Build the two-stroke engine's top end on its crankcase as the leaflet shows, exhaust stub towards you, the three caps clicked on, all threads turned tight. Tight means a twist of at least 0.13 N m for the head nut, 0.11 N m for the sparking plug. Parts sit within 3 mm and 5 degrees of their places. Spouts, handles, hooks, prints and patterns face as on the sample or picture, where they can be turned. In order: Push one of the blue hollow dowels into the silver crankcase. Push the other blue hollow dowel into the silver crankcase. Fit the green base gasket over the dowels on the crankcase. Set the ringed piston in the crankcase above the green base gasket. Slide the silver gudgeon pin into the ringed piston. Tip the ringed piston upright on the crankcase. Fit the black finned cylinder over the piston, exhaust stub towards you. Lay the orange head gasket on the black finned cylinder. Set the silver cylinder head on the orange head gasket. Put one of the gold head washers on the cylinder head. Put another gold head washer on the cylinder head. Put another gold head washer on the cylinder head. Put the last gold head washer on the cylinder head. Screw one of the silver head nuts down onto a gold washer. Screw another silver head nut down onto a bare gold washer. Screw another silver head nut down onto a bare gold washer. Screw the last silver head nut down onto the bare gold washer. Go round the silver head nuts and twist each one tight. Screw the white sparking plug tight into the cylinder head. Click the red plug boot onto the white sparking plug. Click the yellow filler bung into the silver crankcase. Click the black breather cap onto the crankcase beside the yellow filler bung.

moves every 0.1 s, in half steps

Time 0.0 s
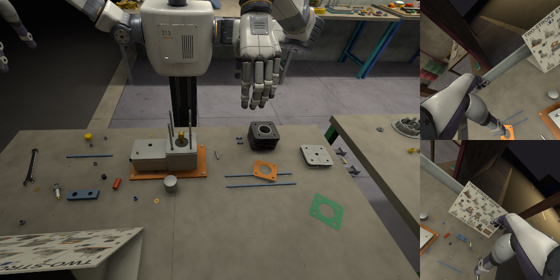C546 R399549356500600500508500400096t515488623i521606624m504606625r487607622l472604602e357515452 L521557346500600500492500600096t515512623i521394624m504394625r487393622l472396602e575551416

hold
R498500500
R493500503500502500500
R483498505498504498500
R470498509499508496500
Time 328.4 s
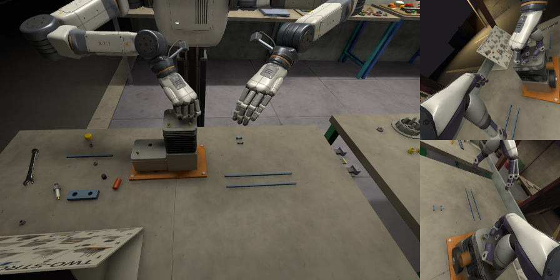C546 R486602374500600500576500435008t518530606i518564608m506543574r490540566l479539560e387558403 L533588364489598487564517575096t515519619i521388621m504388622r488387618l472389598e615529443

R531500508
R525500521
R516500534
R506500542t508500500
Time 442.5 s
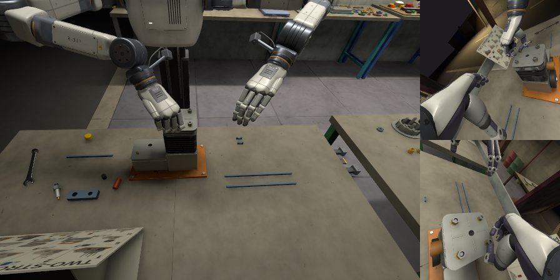C546 R476602359500600500576500435009t513529607i518564608m506543574r490540566l479539559e377541392 L533588364489599487564517575096t515519619i521388621m504388622r488387618l472389598e597533457

R493500527t506501499
R477500512t502500500
R469500492t499500500
R471500478
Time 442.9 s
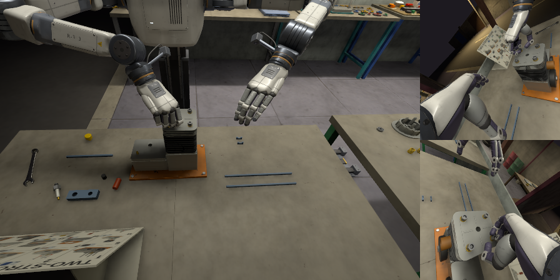C546 R474602363501600500577500436009t518530606i518565608m506543574r490540566l479539559e373541393 L534588364489598487564518575096t515519619i521388621m504388622r488387618l472389598e598533457

R482500466i499498500
R496502465
R517500477i500497499
R530500491i500499499e528494489
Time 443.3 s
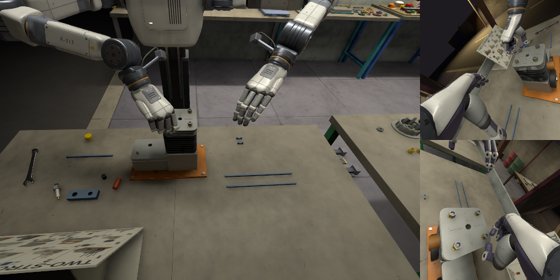C546 R472602356500600500576500435008t517530606i518564608m506543574r490540566l479539559e374541393 L533588364489598487564517575096t515519619i521388621m504388622r488387618l472389598e597533457

R531500508
R525500521
R517500532t504502499
R507500538t507501499
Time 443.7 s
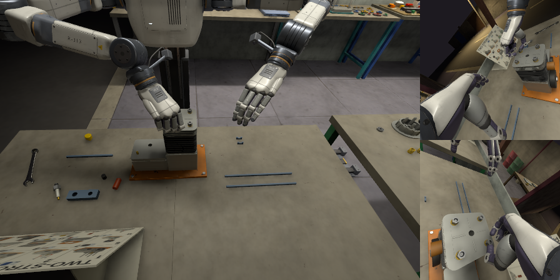C546 R476602358500600500576500435009t512529607i518563607m506543574r490540566l479539559e377541392 L533588364489599487564517575096t515519619i521388621m504388622r488387618l472389598e597534457

R493498529t507502499
R475500512t502501500
R467500492t499500500
R471502478
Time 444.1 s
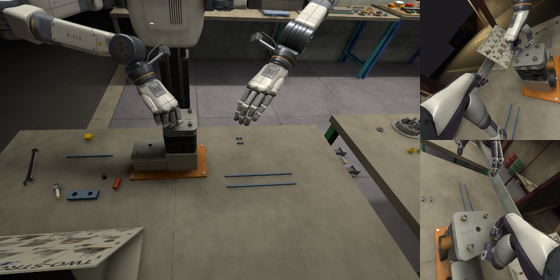C546 R474601363501600500577500436008t519531606i518565608m506543574r490540566l479539559e373541393 L534588364489598487564518575096t515519619i521388621m504388622r488387618l472389598e598534457

R480502464i500499500
R490502455t499500500i499497500
R513502474
R528500491i500499500
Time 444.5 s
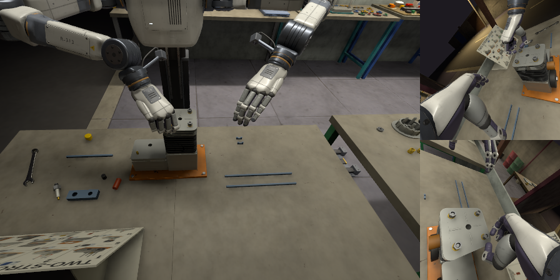C546 R472602357500600500576500435008t518530606i518564608m506543574r490540566l479539559e374541393 L534588364489598487564517575096t515519619i521388621m504388622r488387618l472389598e597534457

R533498508
R527498521e515492495
R517500532
R507500538t507502499
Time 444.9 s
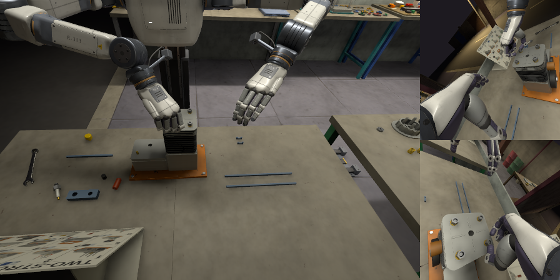C546 R476601358500600500576500435009t511529607i518564608m506543574r490540566l479539559e377540392 L533588364489598487564517575096t515519619i521388621m504388622r488387618l472389598e597533457

R491500529t507502498
R475500512t502501500
R469502492
R474502477t499500500
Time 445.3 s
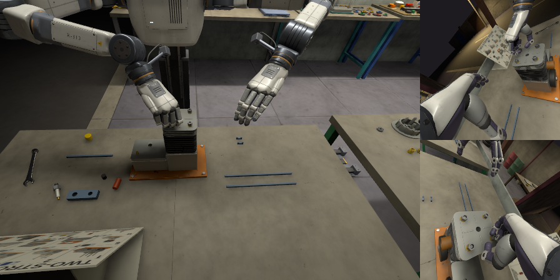C546 R474601363501600500577500436008t519531607i518565608m506543574r490540566l479539559e373541393 L534588364489598487564518575096t515519619i521388621m504388622r488387618l472389598e598533457

R480502464
R487502459
R500502478i500497499
Ri500499499
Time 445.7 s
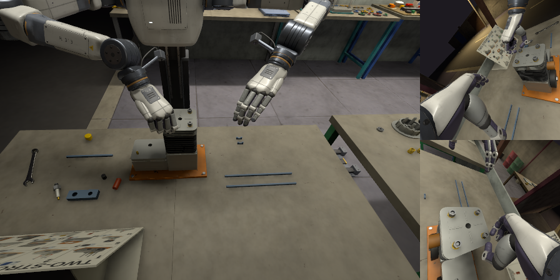C546 R471602356500600500576500435008t518531606i518564608m506543574r490540566l479539559e373541393 L533588364489599487564517575096t515519619i521388621m504388622r488387618l472389598e597533457

hold
hold
R502500500500484500500
R502500502500470500500
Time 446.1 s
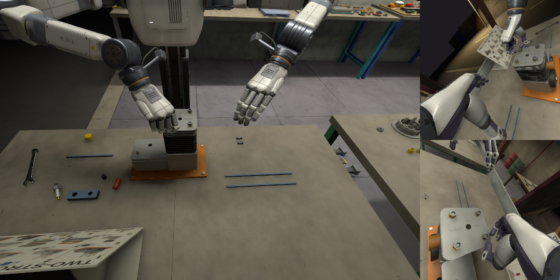C546 R472602357500600500579500438007t518531606i518563607m506543574r490540566l479539559e373541393 L534588364489598487564517575096t515519619i521388621m504388622r488387618l472389598e598533457

R502500502500462500500
R504500503500462500500e500500500
R506500503500462498500
R505500505500462498500
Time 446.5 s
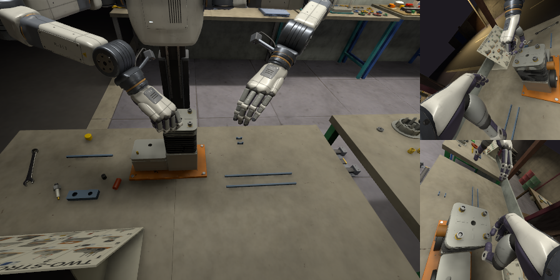C546 R473602357500600500593500462007t518531606i518563607m506543574r490540566l479539559e373541393 L534588364489598487564517575096t515519619i521388621m504388622r488387618l472389598e598533457

R503502505500464500500
R504500503498464500500
R504500503500462500500
R504500503500462500500
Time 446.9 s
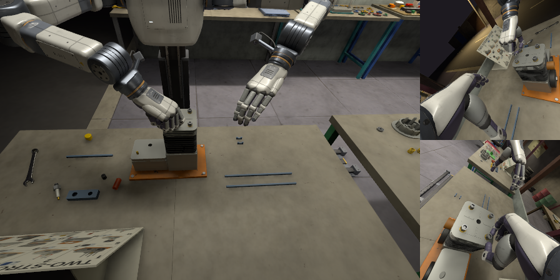C546 R473602358501600500599499485007t518531606i518563607m506543574r490540566l479539559e375545393 L534588364489598487564517575096t515519619i521388621m504388622r488387618l472389598e597533457

R504500503500462500500e517512495
R503500505500462500500
R506500503500462500500
R504500503500462500500
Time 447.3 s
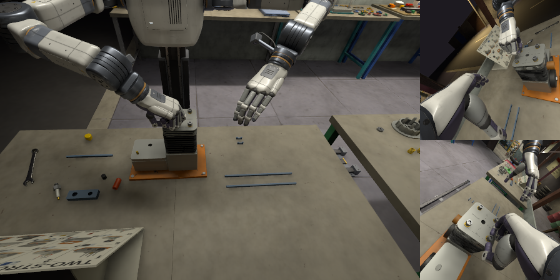C546 R474602359501600500599499516008t518531606i518563607m506543574r490540566l479539559e380548391 L534588364489598487564517575096t515519619i521388621m504388622r488387618l472389598e598533457

R504502503500462500500
R504500503500464500500
R504500503500478500500
hold
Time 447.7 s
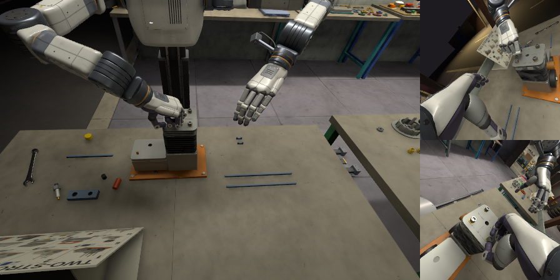C546 R475602360501600501592499539008t518531606i518563607m506543574r490540566l479539559e385551390 L534588364489598487564517575096t515519619i521388621m504388622r488387618l472389598e598533457

hold
hold
hold
Rt499505500i500496500
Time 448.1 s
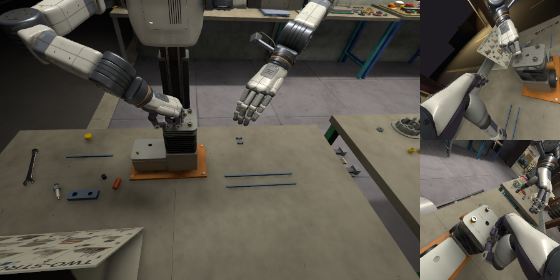C546 R475602360501600501592499539007t518531606i518563607m506543574r490540566l479539559e386551390 L534588364489598487564517575096t515519619i521388621m504388622r488387618l472389598e598533457

hold
Ri501496500
Rt500497500i500495500
hold
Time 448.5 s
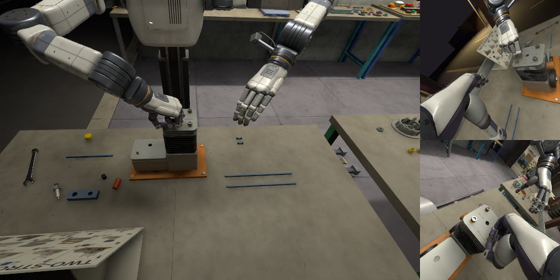C546 R475602360501600501592499539003t517532606i518558608m506543574r490540566l479539559e385551390 L534588364489598487564517575096t515519619i521388621m504388622r488387618l472389598e598533457

Rt501502498i501497498
Rt501512494i502490493m500500497r500500498l500501498
Rt503520489i504484489r500500497l501500497
Rt503521488i504482487m500500497r500500497l501501497
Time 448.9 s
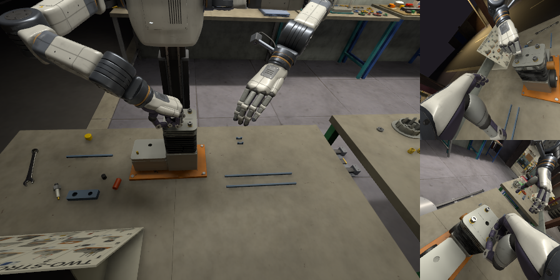C546 R475602360501600501592499539001t518534606i519557607m506543572r490540564l479539557e386551390 L534588364489598487564517575096t515519619i521388621m504388622r488387618l472389598e598533457

Rt503522487i505480486m500500497r500500497l501501498
Rm500500497r500500497l501501498
Rm500500497r500500497l500500498
Rm500500497r500500497l500500498
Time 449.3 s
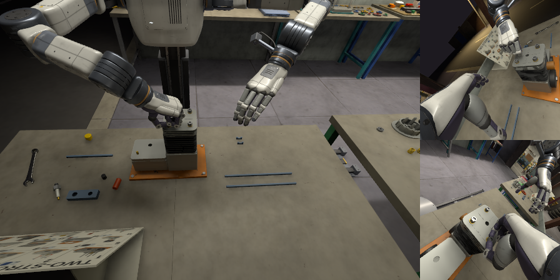C546 R475602360501600501592499539001t518534606i518557608m506543568r490540561l479540554e386551390 L534588364489598487564517575096t515519619i521388621m504388622r488387618l472389598e598533457

hold
Rm500500497r500501497l500501498
R498502500
hold
Rm500501498r500501499l500501499
hold
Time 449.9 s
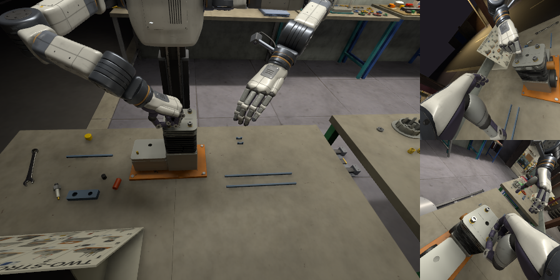C546 R475602360501600501592499539001t518535606i518557608m507544564r490542557l478542551e385551390 L534588364489598487564517575096t515519619i521388621m504388622r488387618l472389598e598533457

hold
R498502500500524502500m500501499r499501499e477488506
R498502500500548502500
R496502499500558500500
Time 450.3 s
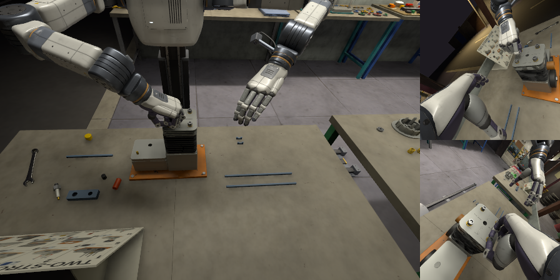C546 R475602360500600500598500518002t517535606i518557608m506545562r490543556l478542551e382549391 L534588364489598487564517575096t515519619i521388621m504388622r488387618l472389598e598533457

R496502499500560500500e462472509
R496502499500560500500
R496502499500562500500
R496502499500562500500
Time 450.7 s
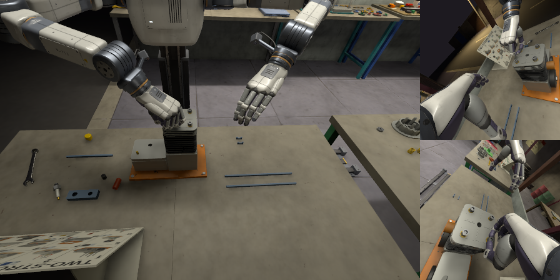C546 R475602360500600500597500475002t517535606i518557608m506545562r489543556l478542551e376543392 L534588364489598487564517575096t515519619i521388621m504388622r488387618l472389598e598533457

R496502499500562500500
R496502499500560500500
R496502499500560500500
R496502499500560500500
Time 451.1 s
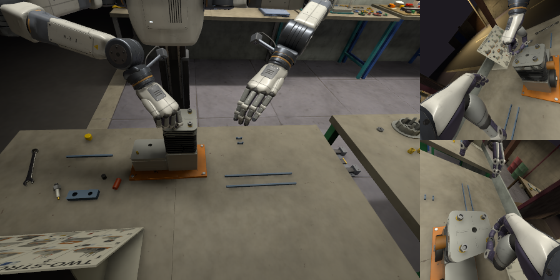C546 R475602360500600500578500437002t515535606i518558608m506545562r489543556l478542551e375538392 L534588364489598487564517575096t515519619i521388621m504388622r488387618l472389598e598533457

R496504499500562500500e518500493
R494504499500562500500
R494504499500564502500
R494504499502564502500
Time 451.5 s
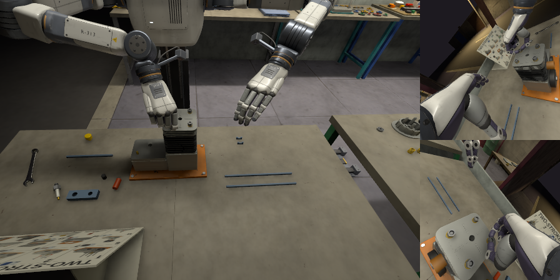C546 R475602360500600499544499410002t512534607i519558608m506545562r489543556l478542551e380539391 L534588364489598487564517575096t515519619i521388621m504388622r488387618l472389598e598533457

R492504499502558500500e541500489
R492504499500538500500t510522485e523498494
hold
hold
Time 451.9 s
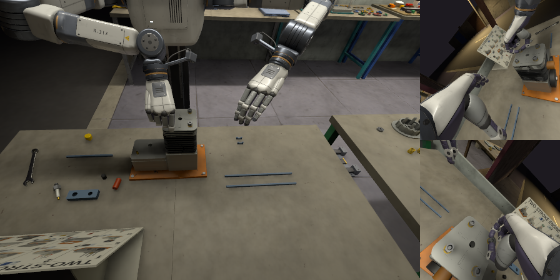C546 R475602360501600499524499403002t511535606i519558608m506545562r489543556l478542551e385539389 L534588364489598487564518575096t515519619i521388621m504388622r488387618l472389598e598533457

R490504498502504500500
hold
Rt509518489i503484489
Rt504506497i501494497
Rt500499500i500501500
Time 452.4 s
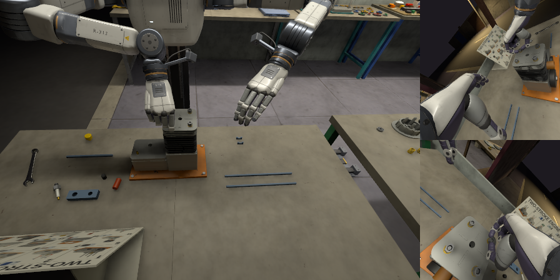C546 R475602360501600500523499403002t511535607i519558608m506545562r489543556l478542551e386539389 L534588364489598487564518575096t515519619i521388621m504388622r488387618l472389598e597533457

Rt499496501i499503500
Rt498494501i499506500
Rt503495500i499507500m500499505r500500503l501498502
Rt506497500i499505500m500498507r500499504l500499503
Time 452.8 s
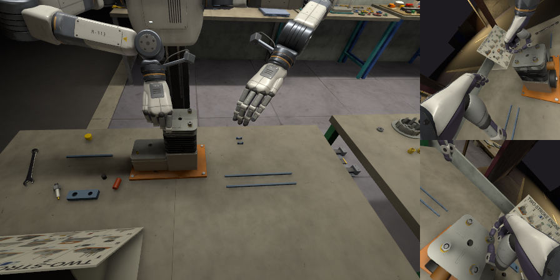C546 R473602360501600500522500403010t511529607i518563608m506545564r490542557l478541551e385540389 L534588364489598487564517575096t515519619i521388621m504388622r488387618l472389598e597533457

Rt506499500i499502500m500499508r500498507l501498506
Rm500500506r500499504l500500504
Rt502501500i500499500m500500504r500501503l500500502
Rm500500503r500500502l500500502
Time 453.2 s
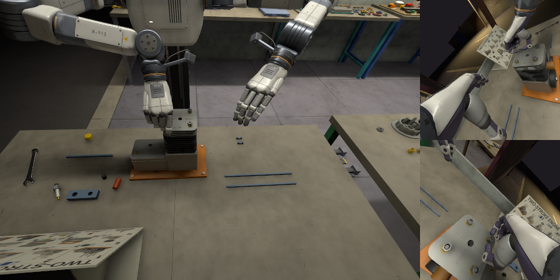C546 R474602360501600500522500403010t517529607i517565608m507543573r490541563l478540557e385540389 L534588364489598487564517575096t515519619i521388621m504388622r488387618l472389598e597533457

Rr500500502
hold
Rr500499501l501500501
hold
R500476500500494500500r500499501
R500438500500486500500l500499501
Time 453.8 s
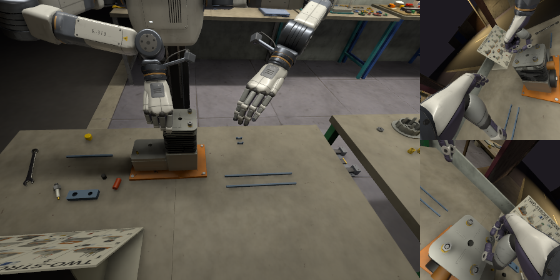C546 R474601360501600500524500403009t518530607i518565608m507543574r490540565l479540559e385539390 L534588364489598487564517575096t515519619i521388621m504388622r488387618l472389598e597533457

R500412500500476500500
R502414502500466500500
R505436507500462500500e478462510
R512462514500460500500
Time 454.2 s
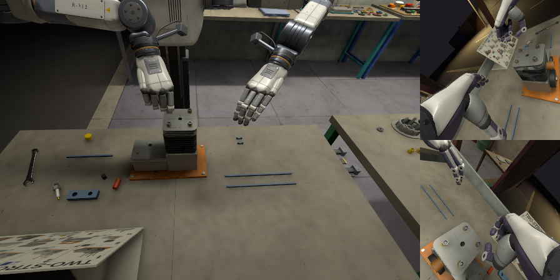C546 R474584360501600500545500410009t518530607i518565608m507543574r490540566l478539560e380530391 L534588364489598487564517575096t515519619i521388621m504388622r488387618l472389598e598533457

R522490524500460500500
R531518532500462500500
R537542539500460500500
R539552544500460500500
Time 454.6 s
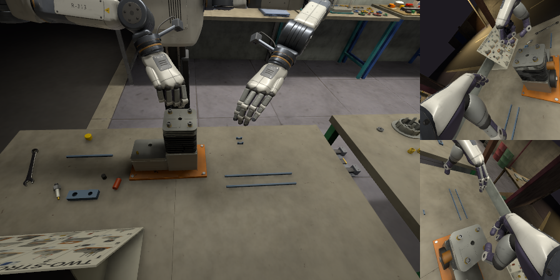C546 R479585365500600500566500425009t518530607i518565608m507543574r490540566l478539560e380532391 L534588364489598487564517575096t515519619i521388621m504388622r488387618l472389598e598533457

R540556546500462500500
R540556546500462500500
R532552536500470500500e517524495
R515546517500484498500
